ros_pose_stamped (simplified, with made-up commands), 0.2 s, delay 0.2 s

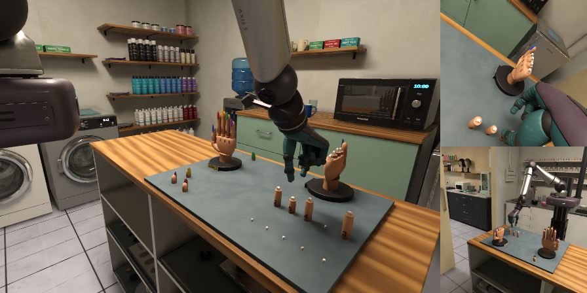R 555 -191 115, 0 0 -100, 100 -9 0, 16, tips 15 25 125, 15 69 125, 6 43 74, -10 40 66, -21 39 60. Base. Camera 92 -463 333, 61 74 -29, 77 -64 0
pose: {position: {x: 0.5548, y: -0.1914, z: 0.1151}, orientation: {x: 0.737, y: 0.676, z: -0.002, w: 0.001}}
gripper: {position: 0.0163}
thumb: {thumb_x: 0.0152, thumb_y: 0.0249, thumb_z: 0.1248}
index: {index_x: 0.0152, index_y: 0.0689, index_z: 0.1254}
middle: {middle_x: 0.0064, middle_y: 0.0434, middle_z: 0.0743}
ring: {ring_x: -0.0100, ring_y: 0.0398, ring_z: 0.0662}
little: {little_x: -0.0213, little_y: 0.0394, little_z: 0.0596}
base: {forward: 0.0000, left: 0.0000, turn_left: 0.000}

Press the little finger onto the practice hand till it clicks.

pose: {position: {x: 0.5501, y: -0.1905, z: 0.0809}, orientation: {x: 0.731, y: 0.683, z: -0.002, w: 0.000}}
gripper: {position: 0.0166}
thumb: {thumb_x: 0.0154, thumb_y: 0.0250, thumb_z: 0.1248}
index: {index_x: 0.0154, index_y: 0.0693, index_z: 0.1253}
middle: {middle_x: 0.0063, middle_y: 0.0435, middle_z: 0.0745}
little: {little_x: -0.0211, little_y: 0.0395, little_z: 0.0597}
base: {forward: -0.0001, left: -0.0001, turn_left: 0.000}
